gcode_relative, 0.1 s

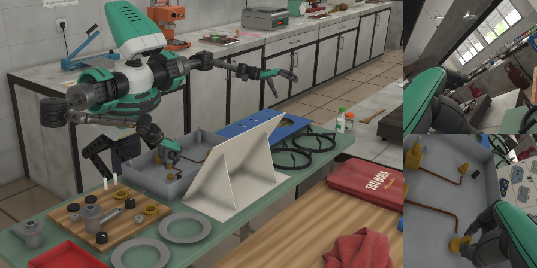R 478 -203 68, 0 -1 -100, 34 94 -1, 3, tips 16 34 124, 16 59 125, 7 45 63, -10 43 56, -22 42 50. L 556 495 222, 64 30 -71, -64 -30 -71, 96, tips 15 12 123, 21 -106 124, 4 -106 125, -13 -107 122, -28 -104 102. Base. Camera 1584 -1305 872, -60 70 -40, 76 65 0

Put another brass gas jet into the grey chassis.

T1 G91 G1 X-0.2 Y-0.2 Z-0.8 A-0.1 B0.0 C6.9 S0.0
